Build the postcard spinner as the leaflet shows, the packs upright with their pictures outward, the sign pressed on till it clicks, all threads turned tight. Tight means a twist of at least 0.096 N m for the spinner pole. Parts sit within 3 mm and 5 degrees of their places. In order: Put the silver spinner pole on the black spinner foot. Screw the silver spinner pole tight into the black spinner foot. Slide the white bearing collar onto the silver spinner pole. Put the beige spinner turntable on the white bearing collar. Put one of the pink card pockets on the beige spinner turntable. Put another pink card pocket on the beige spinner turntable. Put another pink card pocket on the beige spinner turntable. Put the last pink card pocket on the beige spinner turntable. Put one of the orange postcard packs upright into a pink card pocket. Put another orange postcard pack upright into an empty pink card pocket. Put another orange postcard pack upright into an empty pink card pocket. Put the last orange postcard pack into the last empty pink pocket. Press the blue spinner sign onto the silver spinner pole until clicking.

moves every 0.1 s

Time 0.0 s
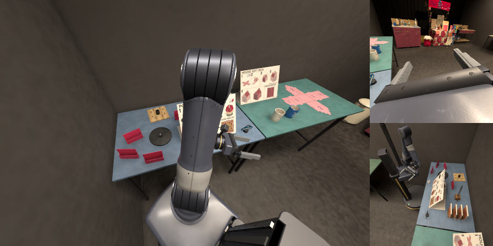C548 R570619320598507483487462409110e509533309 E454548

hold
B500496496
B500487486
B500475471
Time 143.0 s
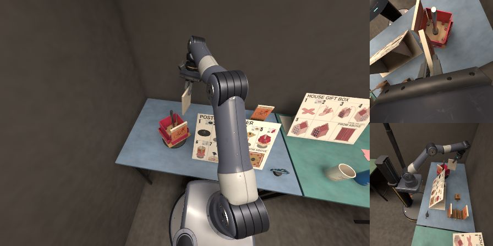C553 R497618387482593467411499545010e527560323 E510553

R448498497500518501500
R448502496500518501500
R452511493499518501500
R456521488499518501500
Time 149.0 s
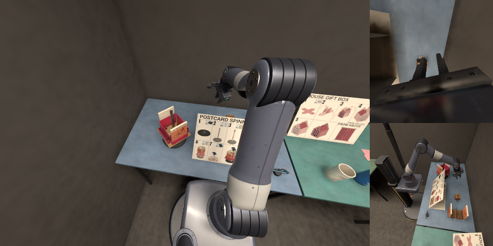C553 R550639398498595532477468592028e545542305 E510553

R557503506502509493500
R558503505501510492500
R558504504499510492500
R557504504498510493500
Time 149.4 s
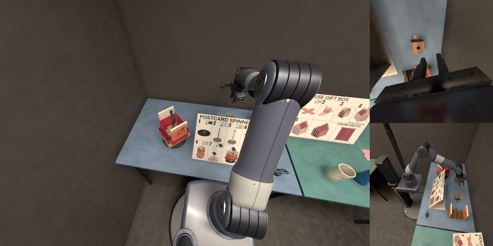C553 R575641401512594531487471595028e552545308 E510553

R557503504497510493500
R558502503496510493500
R557503503494510493500
R558503503492511493500
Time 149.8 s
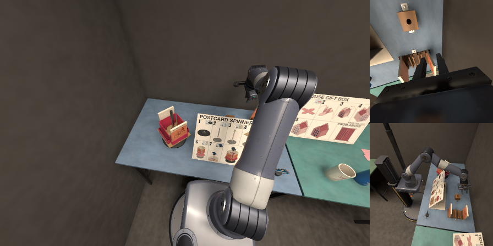C553 R600643403526594521499479598028e560552315 E510553

R557505503491511493500
R555507502490510493500
R548510500489509494500
R538513499490508495500
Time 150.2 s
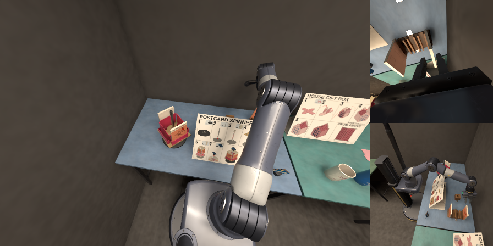C553 R620646404535594504510492599028e570569325 E510553

R525513499492506497500
R513510498495504498500
R505506498
R501501499499501499500
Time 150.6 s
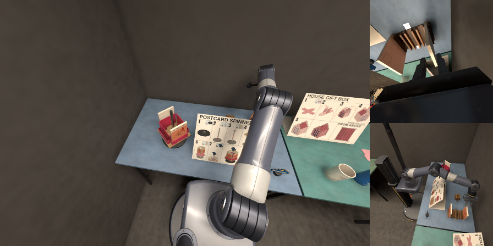C553 R627651403538592494517500599028e574580330 E510553

R500499499
hold
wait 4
R499500499
hold
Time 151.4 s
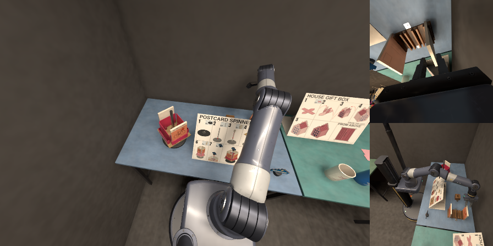C553 R627651403538592493517501599028e573581330 E510553

hold
hold
R503509499
R507520499
R510525498
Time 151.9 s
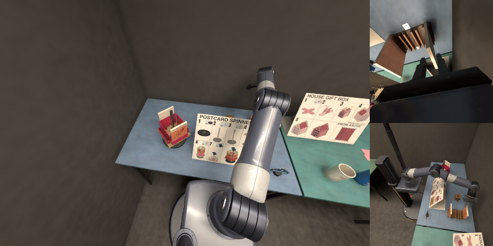C553 R629656403538592493517501599028e574583331 E510553

R510523497
R509521497
R507517498
R504510499
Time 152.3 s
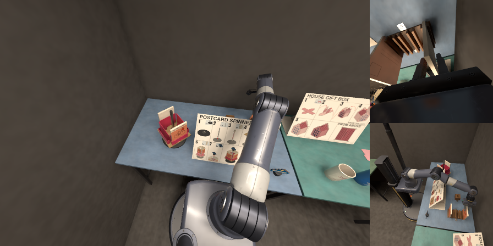C553 R633665403538592493517501599028e577588332 E510553

R501502499
hold
hold
R500499499500500500480
hold
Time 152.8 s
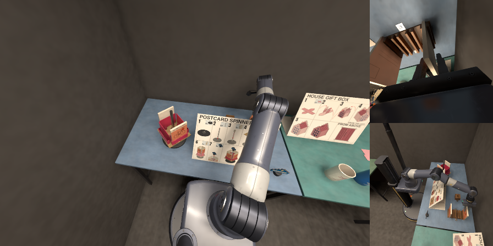C553 R633666403538592493517501599027e577589332 E510553

hold
hold
hold
hold
R499497499500500500497
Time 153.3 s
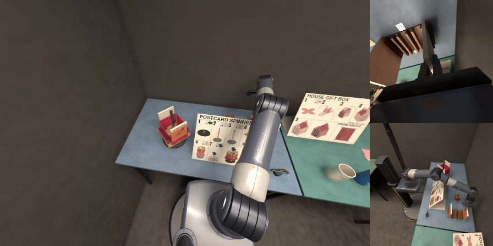C553 R633666403538592493517501599010e577589332 E510553

R499488499500500500497
R499477499500500500497
R498472499500498500497
R495473499500495500500
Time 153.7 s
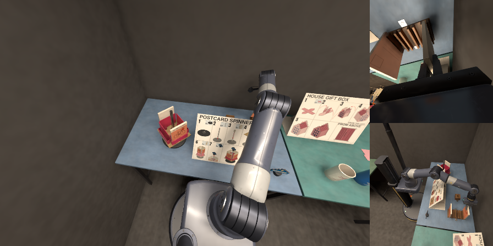C553 R632657403538592493515501599010e577585331 E510553

R486478499500489500500
R477483499500484500500
R469485500500481500500
R465486500500481500500
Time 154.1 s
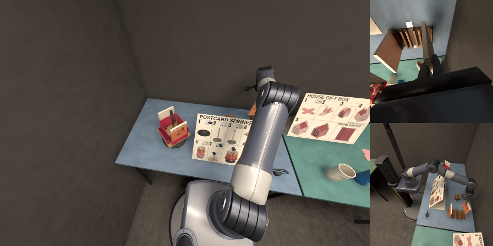C553 R622650403538592503491501600010e571571326 E510553

R464486500501481500500
R462485501501481500500
R459485502500481500500
R457485502499482500500
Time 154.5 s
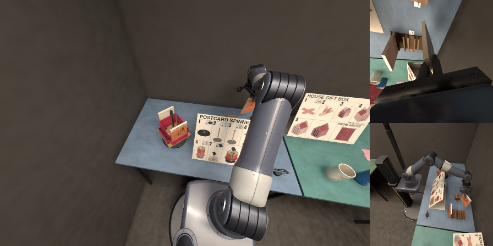C553 R605644404536592514463500593010e562559320 E510553

R454485501500481500500
R453486500500481500500
R451487499500481501500
R450487499500481501500
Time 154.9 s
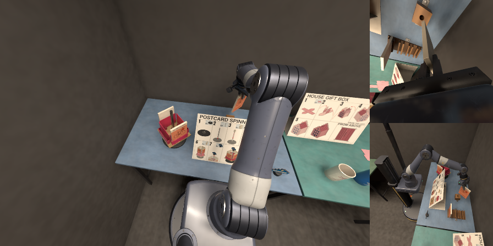C553 R584638404530592524438500579010e553550314 E510553

R449488497500481500500
R448490495500481500500
R448491492500481500500
R449492490500481500500
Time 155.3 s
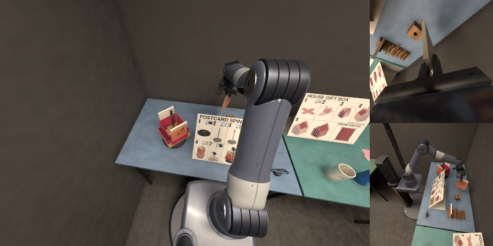C553 R562634402523592532418500558010e545544308 E510553

R450494487500481500500
R452496486500481500500
R453497485500481501500
R455498483500481501500
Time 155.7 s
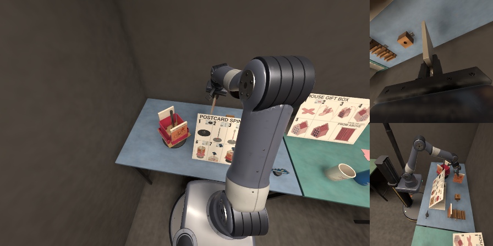C553 R540633396512592537405500532010e539539300 E510553

R456499482500481500500
R458499482500481500500
R461500482500481501500
R463501481500481501500
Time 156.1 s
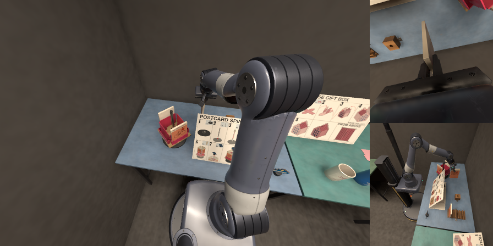C553 R522633389501592539400500503010e534536294 E510553

R465502481500481500500
R466501482500481500500
R468501482500481500500
R470502482500481501500
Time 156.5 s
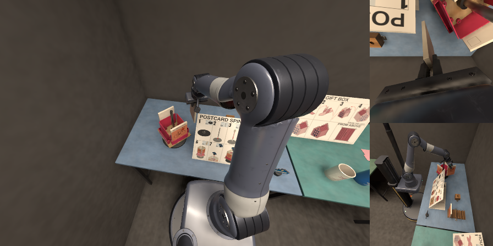C553 R508634381490592538403500475010e532534290 E510553

R472503482499481501500
R474503484499481500500
R478503486500483500500
R483502489500486501500
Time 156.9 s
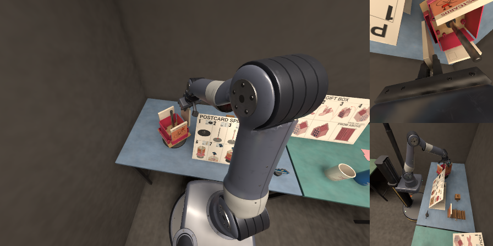C553 R497636375480592533413499450010e530533288 E510553

R490502492500490501500
R496502495500494500500
R499500498
hold
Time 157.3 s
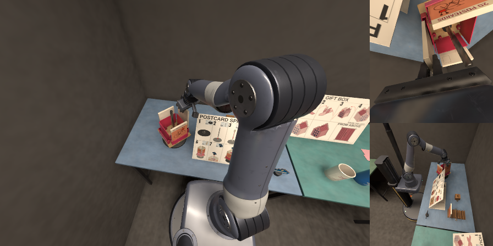C553 R494636373478592532417499444010e530533288 E510553

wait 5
R502500499
hold
hold
hold
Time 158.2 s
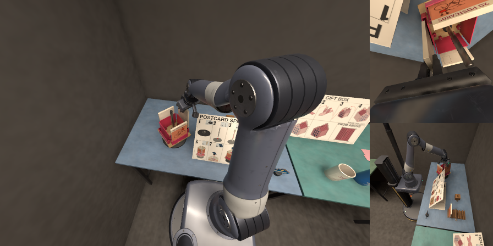C553 R495637373478592532417499444010e530533288 E510553

R499502499
R498506498501499501500
R499509498
R500510498
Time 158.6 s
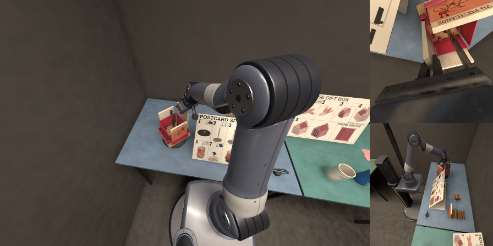C553 R494640373477592532418499443010e529534289 E510553

R500511499
R501513499
R501514500
R501514499
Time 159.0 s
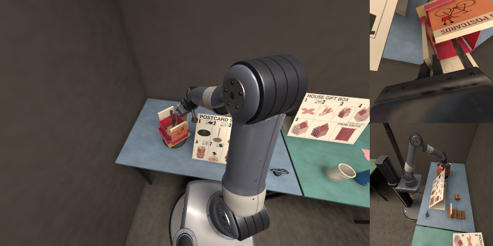C553 R494646373477592532418499443010e528536292 E510553

R501512499
R501510499
R501506499
hold
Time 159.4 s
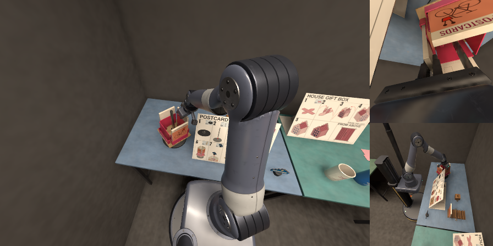C553 R494649373477592532418499443010e527537295 E510553

hold
hold
hold
hold
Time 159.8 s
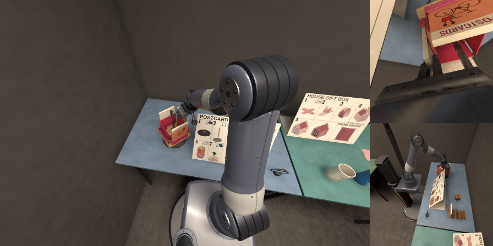C553 R494649373477592532418499443010e527537295 E510553

hold
hold
R501501499500500500518
hold
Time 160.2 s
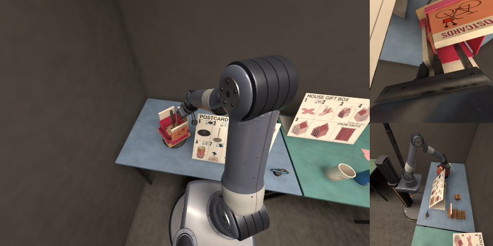C553 R494650373477592532418499443018e527537295 E510553

R500500500
hold
R502496498
R504487495
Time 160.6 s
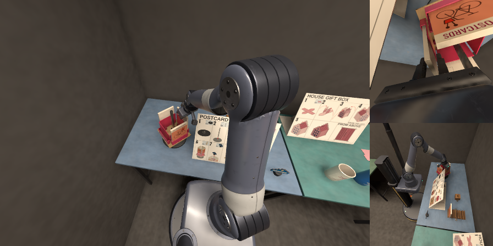C553 R494649372477592532418499443028e528537295 E510553

R506478492
R508473490500501499500
R514472493500501498500
R525473503500502495500
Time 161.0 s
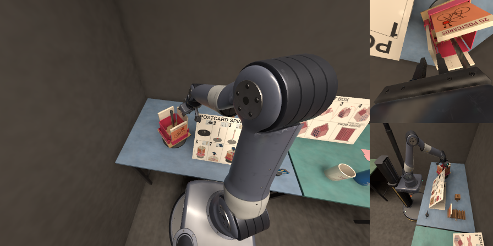C553 R499638370479592532417501444028e531533286 E510553

R536475512500502493500
R544478516501501492500
R548483516501500492500
R550488515501498493500
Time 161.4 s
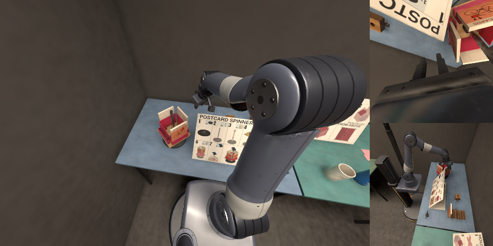C553 R518629377490594534417511445028e535531284 E510553

R552493513501497494500
R552498510501495494500
R553503507501494495500
R552506503501493496500
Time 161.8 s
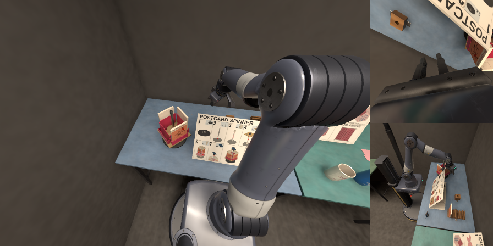C553 R541629381494594534423517438028e541532286 E510553

R551508501501492496500
R551511499500491497500
R551513497499490498500
R550512495499489498500
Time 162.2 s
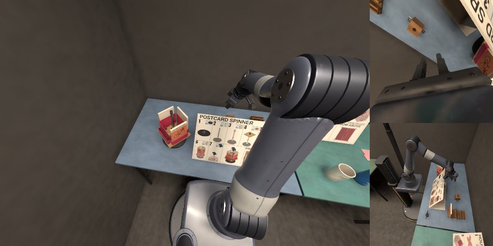C553 R560633381492594533432519429028e549534290 E510553

R549512493499489499500
R549513492499489500500
R549513491499488500500
R549513490498488500500
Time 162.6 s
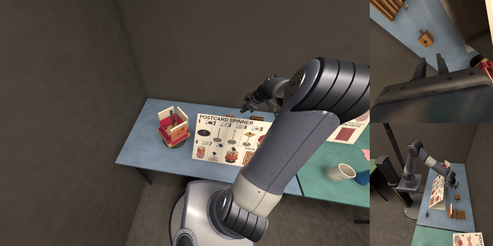C553 R584640377486594530447518417028e559538294 E510553

R548512490498488501500
R548512489498488502500
R549511488497489503500
R549510487497489503500
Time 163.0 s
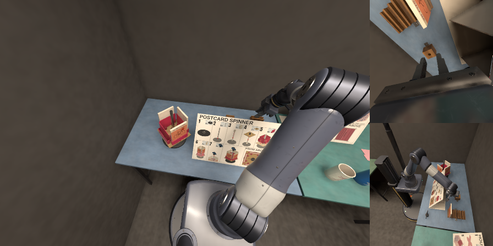C553 R602644373479595524460514409028e573545299 E510553

R548510487497489503500
R548509487496489504500
R548508487495490505500
R544507488495491505500
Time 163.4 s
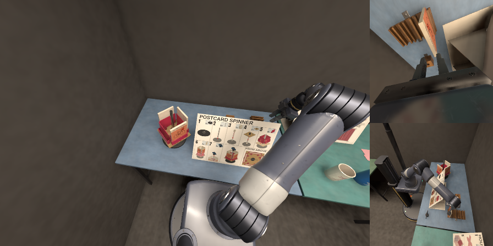C553 R626649367468594513476505403028e588558303 E510553

R535506489496493504500
R524505492497495503500
R515503495497497502500
R507501497
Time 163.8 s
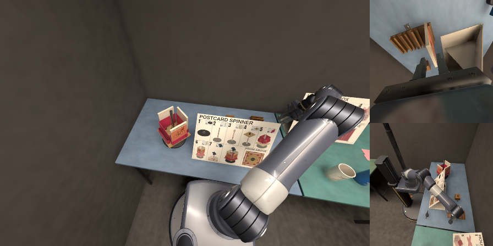C553 R635651365463593506483499401028e598570305 E510553

R501500499
hold
hold
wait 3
R498499499
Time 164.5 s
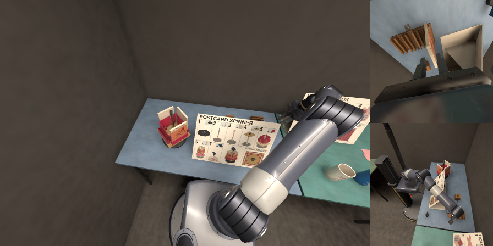C553 R635651365463593506483499401028e598570306 E510553

hold
hold
hold
R495509500
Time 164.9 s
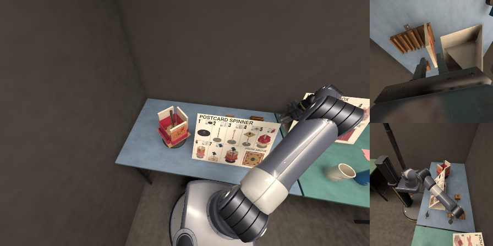C553 R635651365463593506483500401028e598570306 E510553

R490519501
R488524501
R490523501
R492521500
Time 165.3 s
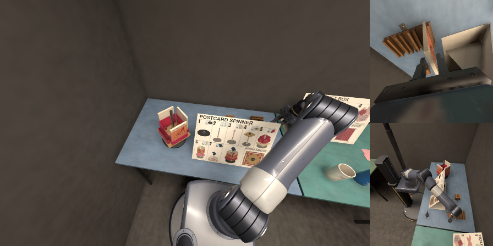C553 R631662365463593506483499401028e597571307 E510553

R493517500
R495509500
hold
hold
hold
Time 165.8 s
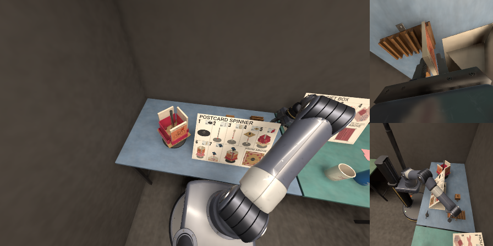C553 R629665366463593506483499401028e597572308 E510553

R500499499500499500480
hold
hold
hold
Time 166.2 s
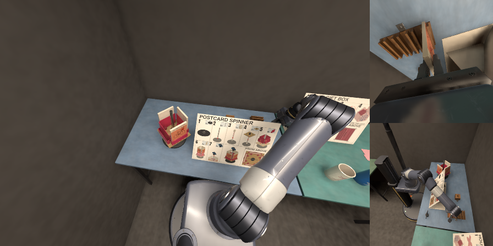C553 R629665366463593505484499401010e597573308 E510553

hold
hold
R499493499500500500497
R499482499500500500497
R499471499500500500497
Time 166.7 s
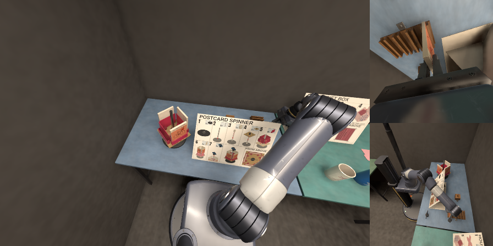C553 R629662365463593505484499401010e596571308 E510553

R498464499500500500497
R491461500
R480458503501499499500
R469458505
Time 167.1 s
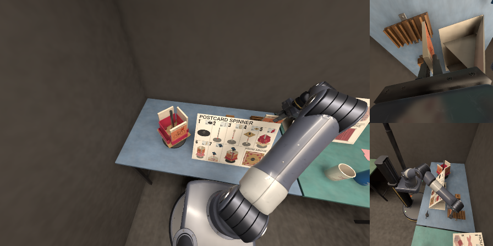C553 R627648366463593505484499401010e591562305 E510553

R461461506500501500500
R456466507500502500500
R453470508500503500500
R451473508500503501500
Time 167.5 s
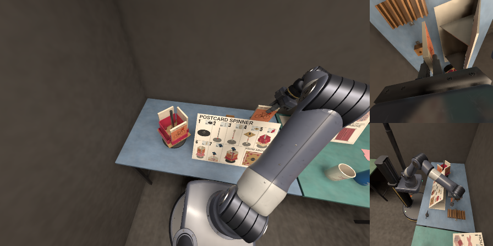C553 R607631370464593507482500402010e578550302 E510553

R450476507499504501500
R449477507499505501500
R448478507500506501500
R449480506500506501500
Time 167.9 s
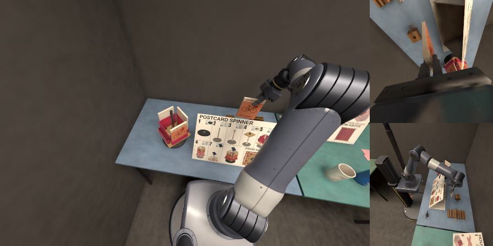C553 R585621373464593508475499403010e566542297 E510553

R449480506500507501500
R448481505500507501500
R448481504500507501500
R448481503499508502500
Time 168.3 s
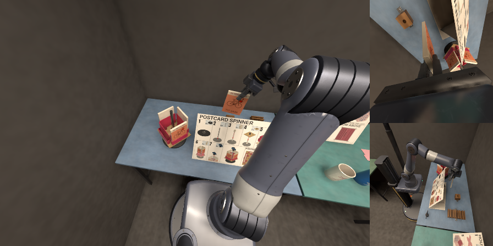C553 R563613376465593511465498406010e555536292 E510553

R448480502499509502500
R449480500500509501500
R449479499500508501500
R449479497499508502500
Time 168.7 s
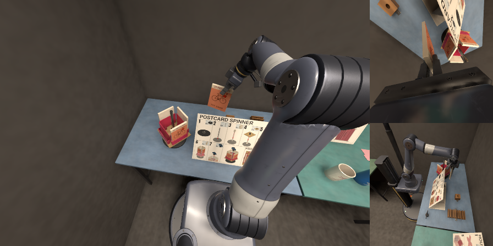C553 R540605376465592515453496412010e546532286 E510553

R449478496499509502500
R450478493500509501500
R451477491500509501500
R451477490499509501500
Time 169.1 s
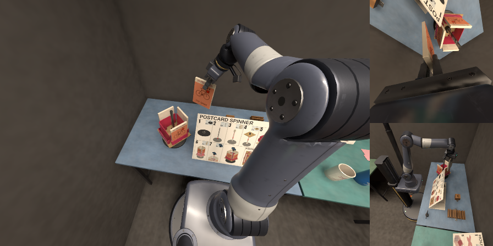C553 R518596374466592519441495419010e540530278 E510553

R452478489499509501500
R452479486500508501500
R452480483500508501500
R452482481499508501500
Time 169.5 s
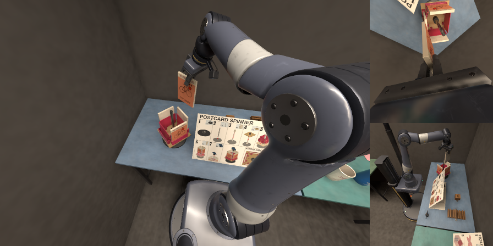C553 R496587368469592522431494428010e536528272 E510553

R452488480499508501500
R453498478500507500500
R455510477500506500500
R462524479500506500500
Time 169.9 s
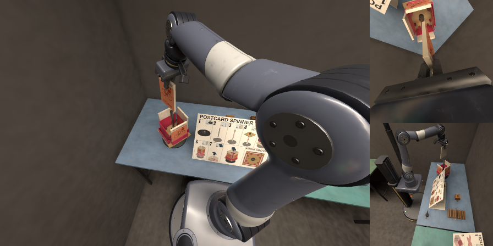C553 R476586359472593525424494436010e532528269 E510553

R470537483500505500500
R478546486501504499500
R485550490501503499500
R491551493501502499500
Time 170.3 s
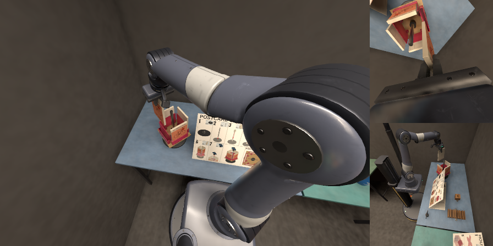C553 R465605353475593528419496441010e529528270 E510553

R495553495500502499500
R497549496501501499500
R499544497501500498500
R500533498
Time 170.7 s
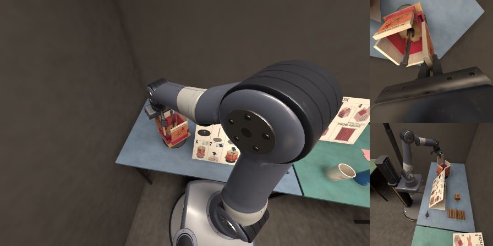C553 R463627351478593529418499442010e523531276 E510553

R501517499
R501508499501500500500
R501506499
R501504499
